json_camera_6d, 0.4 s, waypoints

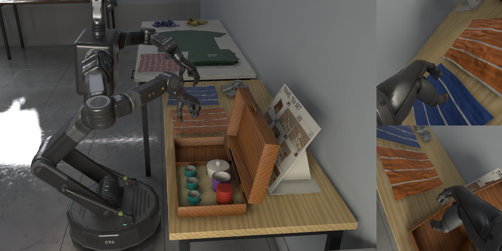R -3 -35 1698, 1 89 45, 78 -29 56, 52, tips 15 14 124, 23 81 125, 7 81 125, -10 40 66, -22 39 59. L 2 -228 2119, 1 89 45, -97 -10 23, 46, tips 15 -16 124, 24 -78 125, 6 -78 125, -10 -40 66, -21 -39 59. Base. Camera 870, -1 -89 -45
{"right": {"position": [-0.003, -0.035, 1.698], "rotation": [-0.628, -0.348, 0.696, 0.779, -0.287, 0.558], "gripper": 0.052, "thumb": [0.015, 0.014, 0.124], "index": [0.023, 0.081, 0.125], "middle": [0.007, 0.081, 0.125], "ring": [-0.010, 0.040, 0.066], "little": [-0.022, 0.039, 0.059]}, "left": {"position": [0.002, -0.228, 2.119], "rotation": [-0.250, 0.441, -0.862, -0.968, -0.105, 0.227], "gripper": 0.046, "thumb": [0.015, -0.016, 0.124], "index": [0.024, -0.078, 0.125], "middle": [0.006, -0.078, 0.125], "ring": [-0.010, -0.040, 0.066], "little": [-0.021, -0.039, 0.059]}, "base": [0.000, 0.000, 0.000]}

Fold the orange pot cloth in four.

{"right": {"position": [0.025, -0.040, 1.753], "rotation": [-0.415, -0.408, 0.813, 0.909, -0.201, 0.364], "gripper": 0.048, "thumb": [0.015, 0.015, 0.124], "index": [0.023, 0.078, 0.125], "middle": [0.007, 0.078, 0.125], "ring": [-0.010, 0.040, 0.067], "little": [-0.021, 0.039, 0.060]}, "left": {"position": [0.021, -0.192, 2.092], "rotation": [-0.136, 0.452, -0.881, -0.991, -0.049, 0.128], "gripper": 0.045, "thumb": [0.015, -0.017, 0.124], "index": [0.024, -0.077, 0.125], "middle": [0.006, -0.078, 0.125], "ring": [-0.010, -0.040, 0.066], "little": [-0.021, -0.039, 0.059]}, "base": [0.000, 0.000, 0.000]}
